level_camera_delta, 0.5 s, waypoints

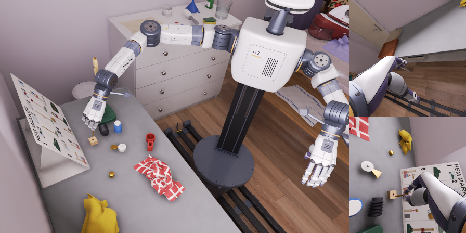R -266 891 793, -32 95 0, -4 -1 -100, 0, tips 15 39 125, 16 55 126, 7 44 65, -10 41 57, -21 41 52. L 549 747 538, 0 100 0, 37 0 93, 96, tips 15 12 123, 21 -106 124, 4 -106 125, -13 -107 122, -28 -104 102. Base. Camera 991, 7 70 71, 99 -10 0

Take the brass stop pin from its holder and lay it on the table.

R540460550495482538500t501512496i502488496m500501499r499503498l500501499 L500500500500500500500 B500500501
